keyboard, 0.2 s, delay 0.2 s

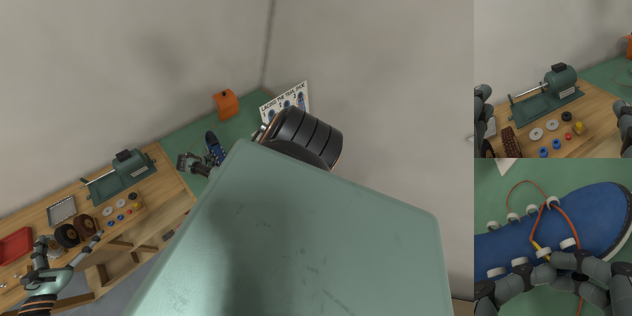R -129 791 491, 47 73 50, 18 48 -86, 0, tips 0 -6 128, 12 5 131, -12 3 129. L -536 574 59, -20 19 96, 97 20 16, 126, tips 0 75 145, 12 -74 147, -12 -74 147. Base. Head -62 57. Camera 1649, 0 84 54, 100 0 0

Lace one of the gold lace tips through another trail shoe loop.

R> a4 f1 s1 e3 j4 thumb 0 -3 2 index 0 3 2 middle 0 1 1
